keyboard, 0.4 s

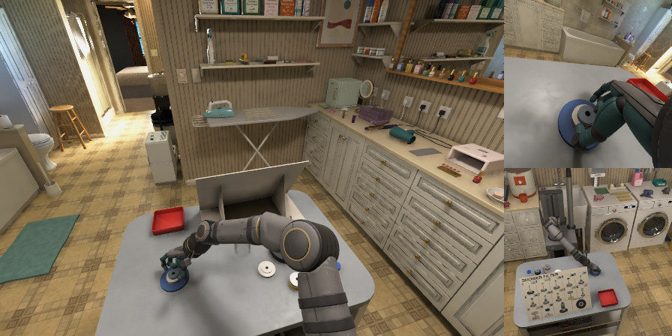R -250 653 435, -20 92 -34, -86 0 51, 31, tips 13 9 92, 12 70 94, 5 36 62. Base. Camera 1537, 0 51 86, 100 0 0

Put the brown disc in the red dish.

> d38 r50 w12 e5 z16 thumb 0 -5 6 index 0 5 6
